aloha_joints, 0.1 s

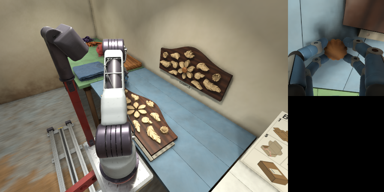R joints -61 55 64 0 61 -131, 653 626 42, 1 0 -100, -98 -21 -1, 28, tips 19 -22 146, 18 22 146, -18 22 146, -18 -23 146. Torso joints 348. Base. Camera 203 -312 669, 47 64 -60, 81 -58 1
[-1.062, 0.954, 1.124, -0.006, 1.061, -2.285, 0.22, 0.019, -0.022, 0.146, 0.018, 0.022, 0.146, -0.018, 0.022, 0.146, -0.018, -0.023, 0.146, 0.348, 0.000, 0.000, 0.000]

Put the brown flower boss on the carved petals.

[-1.045, 0.819, 1.317, -0.006, 1.004, -2.275, 0.11, 0.018, -0.014, 0.144, 0.018, 0.010, 0.142, -0.018, 0.011, 0.143, -0.018, -0.012, 0.143, 0.348, 0.000, 0.000, 0.000]
